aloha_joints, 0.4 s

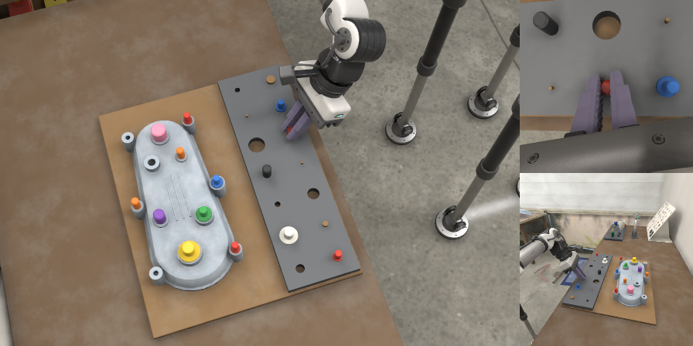R joints 51 90 -89 142 61 -88 -96, 637 117 42, 51 6 -86, 12 -99 0, 10. Torso joints 566. Base. Camera 885 650 1134, -14 -39 -91, -93 36 -1
[0.885, 1.575, -1.546, 2.472, 1.061, -1.531, -1.670, 0.09, 0.566, 0.000, 0.000, 0.000]

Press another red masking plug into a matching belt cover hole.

[0.893, 1.622, -1.409, 2.424, 1.199, -1.554, -1.739, 0.00, 0.566, 0.000, 0.000, 0.000]
